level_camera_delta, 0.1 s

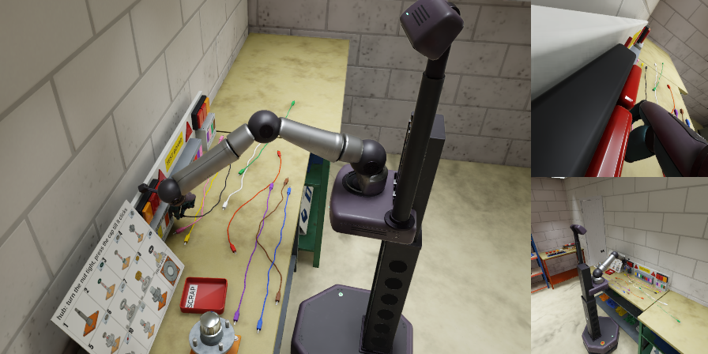R -303 1147 1240, -10 100 2, 20 0 98, 8, tips 14 36 124, 23 58 125, 6 59 124, -10 43 56, -22 42 51. Base. Camera 2070, 0 62 78, 100 0 0

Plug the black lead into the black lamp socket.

R497500500500500500492t502518493i499489496m500492496r500499500l500500500 B500500500
